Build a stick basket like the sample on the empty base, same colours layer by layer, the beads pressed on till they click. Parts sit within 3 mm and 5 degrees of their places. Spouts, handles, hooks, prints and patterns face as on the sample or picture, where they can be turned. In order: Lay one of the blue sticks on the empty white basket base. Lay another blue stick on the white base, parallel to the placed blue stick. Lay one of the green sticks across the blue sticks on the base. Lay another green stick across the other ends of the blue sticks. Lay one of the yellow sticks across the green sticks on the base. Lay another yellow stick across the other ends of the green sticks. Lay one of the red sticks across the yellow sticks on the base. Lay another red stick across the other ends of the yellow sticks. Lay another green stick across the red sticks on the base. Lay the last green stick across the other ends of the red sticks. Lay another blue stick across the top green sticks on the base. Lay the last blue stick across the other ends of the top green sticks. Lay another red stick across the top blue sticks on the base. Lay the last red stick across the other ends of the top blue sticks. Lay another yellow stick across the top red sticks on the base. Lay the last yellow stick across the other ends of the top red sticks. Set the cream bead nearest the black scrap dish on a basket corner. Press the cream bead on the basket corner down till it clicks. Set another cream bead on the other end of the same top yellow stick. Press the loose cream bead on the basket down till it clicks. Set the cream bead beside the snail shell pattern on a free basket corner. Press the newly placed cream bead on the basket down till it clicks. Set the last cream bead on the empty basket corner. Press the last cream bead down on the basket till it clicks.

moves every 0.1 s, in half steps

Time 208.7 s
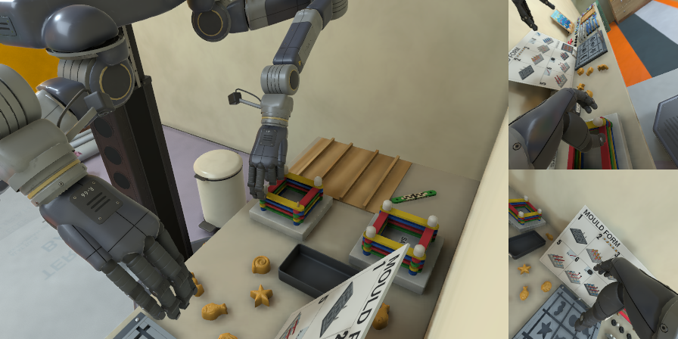C536 R462585320500600500590500457096t515488623i521606624m504606625r487607622l472604602e382581354 L497629415500600500532500595051t515486624i524420626m506420625r490459565l478461559e544548501

hold
L500496502
L500476502
L500454506
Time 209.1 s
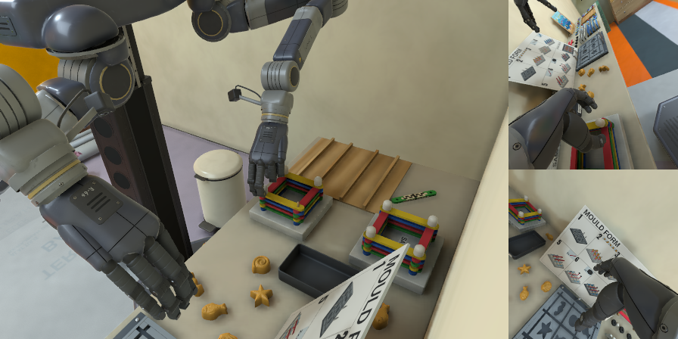C536 R462585320500600500590500457096t515488623i521606624m504606625r487607622l472604602e382581354 L497626415500600500532500595052t515487624i524419626m506420625r490459566l479461559e544547502

L509434517e493454534
L522426532
L538450555
L554482576
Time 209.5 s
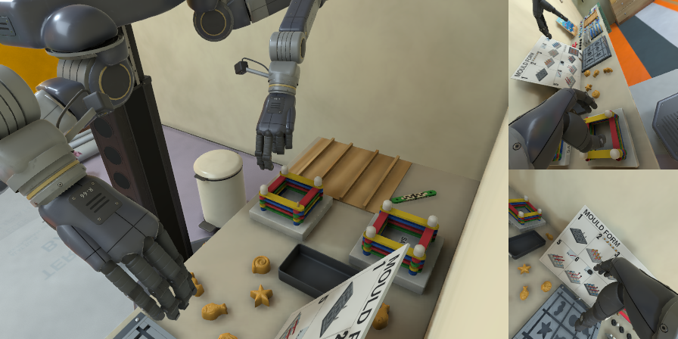C536 R462585320500600500590500457096t515488623i521606624m504606625r487607622l472604602e382581354 L504613424501600500532500595052t515487624i524419626m506420625r490459566l479461559e542539514

L562496585e477524615
L562500585e468526606
L560500583e462534603
L560500583e454534595
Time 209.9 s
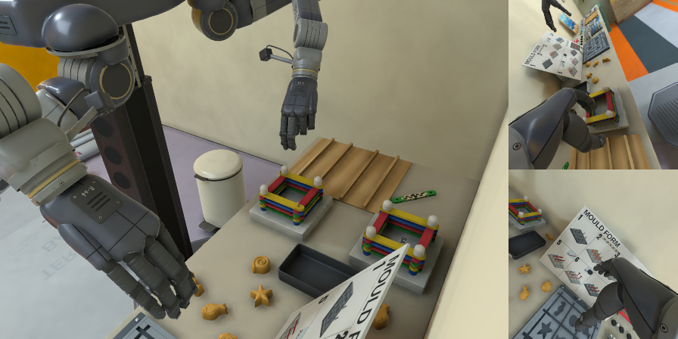C536 R462585320500600500590500457096t515488623i521606624m504606625r487607622l472604602e382581354 L518613442500600499532501595052t515487624i524419626m506420625r490459566l479461559e536546539

L560500583e452530580
L560500583e448528574
L562498583e449526562
L562500583e452522552
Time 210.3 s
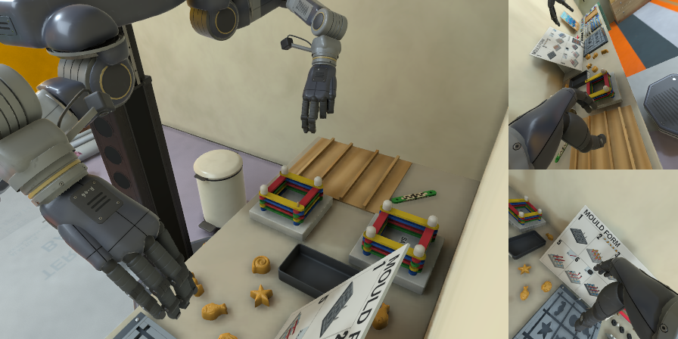C536 R462585320500600500590500457096t515488623i521606624m504606625r487607622l472604602e382581354 L532613460500600499532501595052t515487624i524419626m506420625r490459566l479461559e525552557

L562498583e457516541
L560500583e461514533
L560500581e468514526
L560498581e476510518
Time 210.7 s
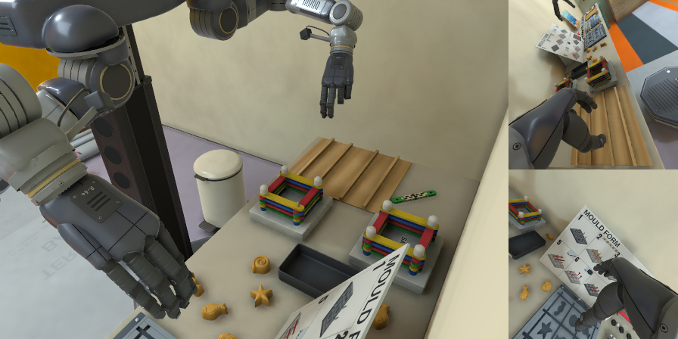C536 R462585320500600500590500457096t515488623i521606624m504606625r487607622l472604602e382581354 L546613478500600499532501595052t515487624i524419626m506420625r490459566l479461559e516556565

L560498581e483506513
L556500579e489504507
L545500564e496502504
L531498545
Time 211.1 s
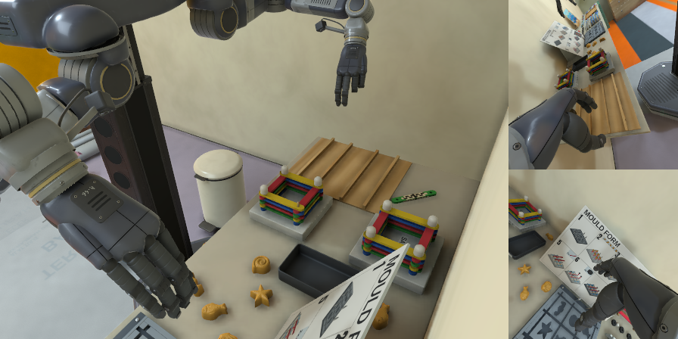C536 R462585320500600500590500457096t515488623i521606624m504606625r487607622l472604602e382581354 L557613493500600499532501595052t515487624i524419626m506420625r490459566l479461559e512558568

L514498521
L504500506
hold
hold
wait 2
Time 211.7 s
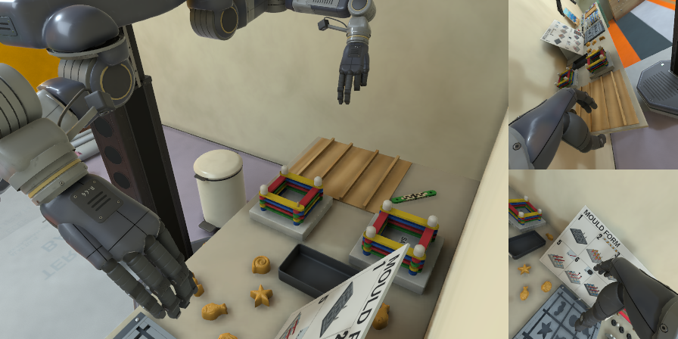C536 R462585320500600500590500457096t515488623i521606624m504606625r487607622l472604602e382581354 L559613494500600500532500595052t515487624i524419626m506420625r490459566l479461559e512558568

L498498500
L498498498
hold
L498500500
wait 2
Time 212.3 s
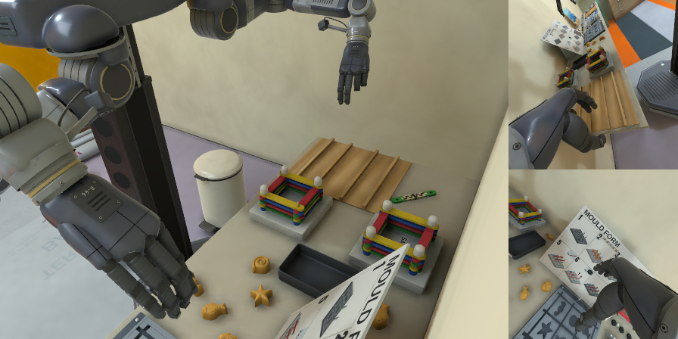C536 R462585320500600500590500457096t515488623i521606624m504606625r487607622l472604602e382581354 L559613494500600500532500595052t515487624i524419626m506420625r490459566l479461559e512558567

B498497500
B493487500
B485474500
B479463500
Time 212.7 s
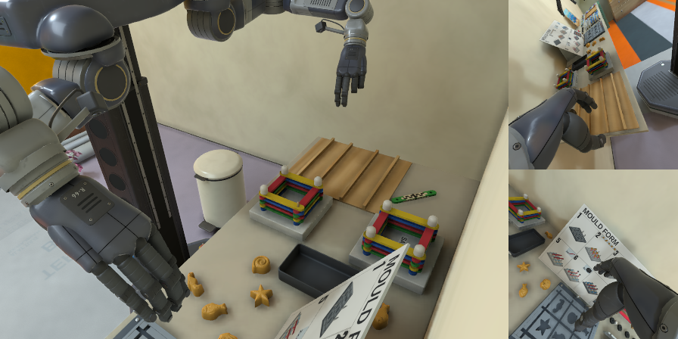C536 R459584318499600499590501457096t515488623i521606624m504606625r487607622l472604602e377581350 L555614491500600499532501595052t515487624i524419626m506420625r490459566l479461559e507558564

B474455499
B472451499
B472452500
B475457500
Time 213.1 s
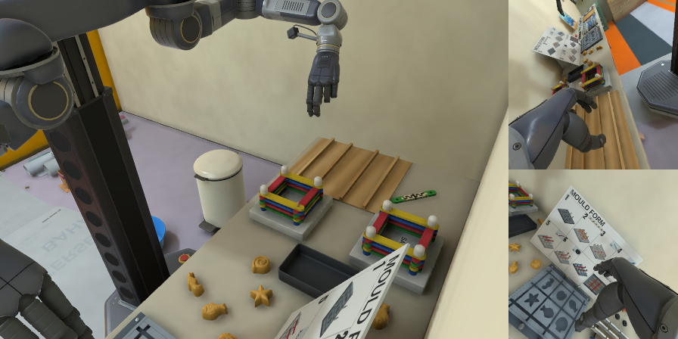C536 R436585303500600500590500457096t515488623i521606624m504606625r487607622l472604602e357581337 L533613476501600500532500595052t515487624i524419626m506420625r490459566l479461559e488558550

B480465500
B487477500
B494490500
hold
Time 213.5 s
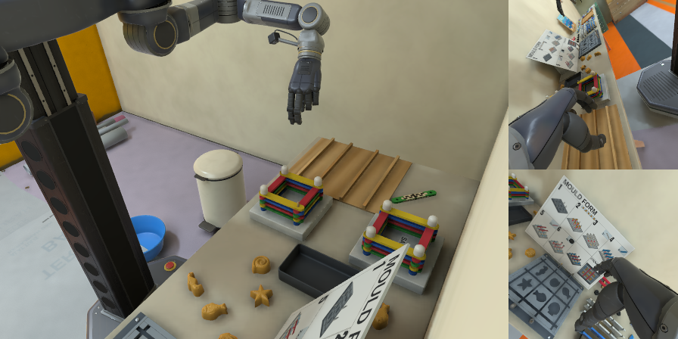C536 R426585295500600500590500457096t515488623i521606624m504606625r487607622l472604602e346581329 L522613469501600500532500595052t515487624i524419626m506420625r490459566l479461559e477558543

hold
hold
hold
hold
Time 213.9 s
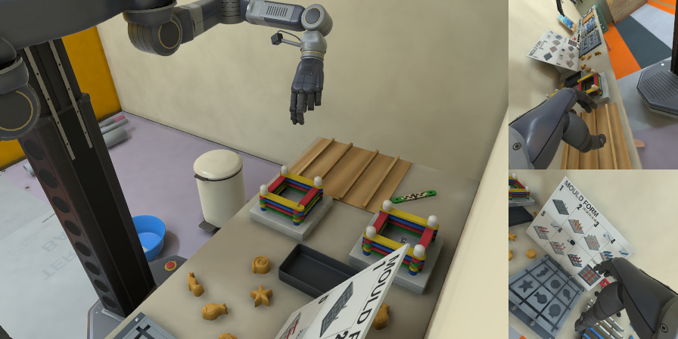C536 R427585296500600500590500457096t515488623i521606624m504606625r487607622l472604602e347581330 L524613470500600500532500595052t515487624i524419626m506420625r490459566l479461559e478558543

hold
hold
hold
hold
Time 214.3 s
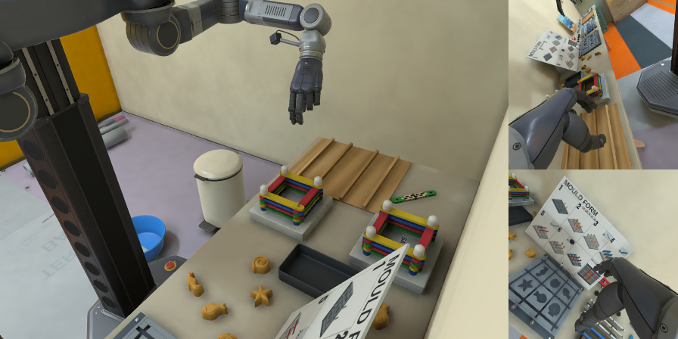C536 R427585296500600500590500457096t515488623i521606624m504606625r487607622l472604602e347581329 L524613470500600500532500595052t515487624i524419626m506420625r490459566l479461559e477558543

hold
hold
Ri501500500m501500500r500484501l500495502
Ri502500500r500456492l502471507
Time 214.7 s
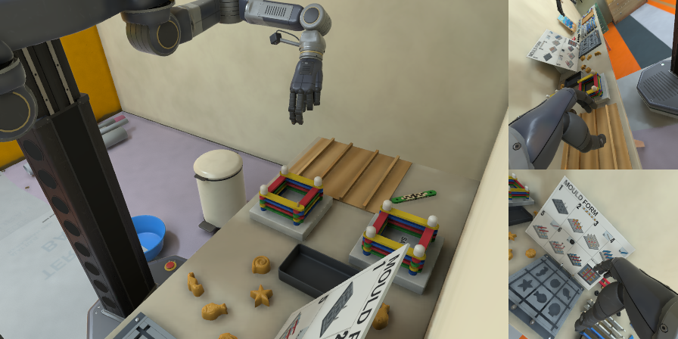C536 R427585296500600500590500457096t515488623i522605624m504606625r487597623l472600604e347581330 L523613470500600500532500595052t515487624i524419626m506420625r490459566l479461559e477558543

Ri502500500m502500500r502438465l506442491
Rr503453448l507442463
Rr502479458l505468455
Rl501493470
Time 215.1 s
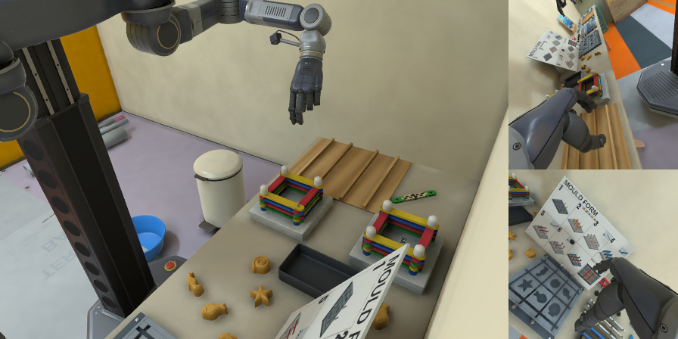C536 R427585296500600500590500457096t515488623i523606624m506606625r490540572l479538568e347581330 L523613470500600500532500595052t515487624i524419626m506420625r490459566l479461559e477558543

Rl500500490
R498500500t500502501i501496501m500498500r500501496l500500494
R499508486500502500500t500511501i500486501m500489500
R501518468t500511501i500486501m500488500
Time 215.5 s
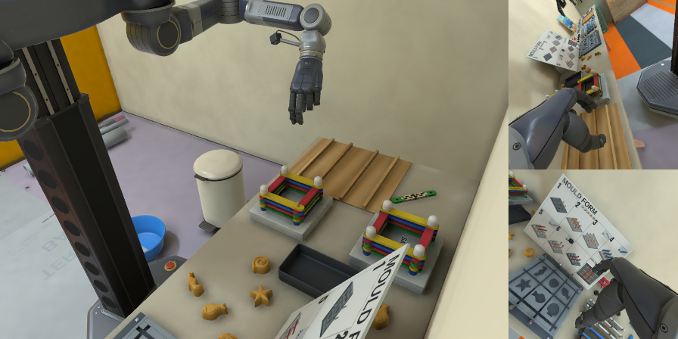C536 R427586294500600500590500456088t515495624i523596626m506600625r490541567l478539560e347581329 L523613470500600500532500595052t515487624i524419626m506420625r490459566l479461559e477558543

R503528456500504500500t500513501i500489500m500488500r500500499
R504532450500506500500t500512500i500489500m500488500
R504532446500508500500t500512500i500489500m500488500
R504532446498508500500t500511500i500489500m500488500
